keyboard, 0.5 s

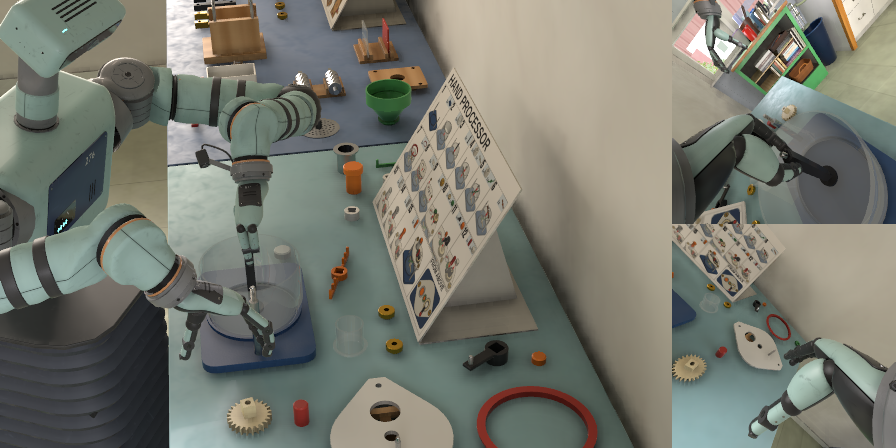R -170 852 1033, 0 100 0, 99 0 12, 81, tips 13 -10 103, 18 89 104, 3 89 105. L -172 955 1383, 0 100 -2, -8 2 100, 7, tips 14 -25 104, 13 -51 106, 5 -38 53. Base. Camera 1082, -2 55 84, 100 4 0

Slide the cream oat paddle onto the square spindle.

L> z12 thumb -1 6 0 index -1 -8 0 middle 0 1 7
